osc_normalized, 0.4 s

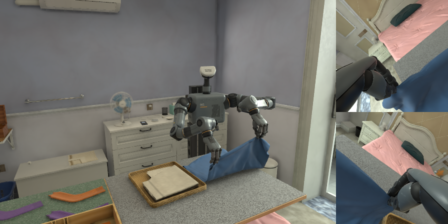R 716 -208 986, 0 0 -100, 99 14 0, 0, tips 14 41 123, 24 50 125, 6 51 125, -13 48 121. L 631 109 1070, -1 0 -100, -98 -18 1, 0, tips 14 -41 123, 24 -48 124, 6 -51 126, -13 -48 121. Base. Camera 1814 -699 1541, -95 20 -22, 21 98 -3

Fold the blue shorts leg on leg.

[0.006, 0.000, -0.004, 0.000, 0.000, 0.000, 1.00, 0.000, 0.000, 0.000, 0.000, 0.000, 0.000, 0.000, 0.000, 0.000, 0.000, 0.000, 0.000, 0.007, 0.000, -0.003, 0.000, 0.000, 0.000, 1.00, 0.000, 0.000, 0.000, 0.000, 0.000, 0.000, 0.000, 0.000, 0.000, 0.000, 0.000, 0.000, -0.093, 0.000, 0.001]
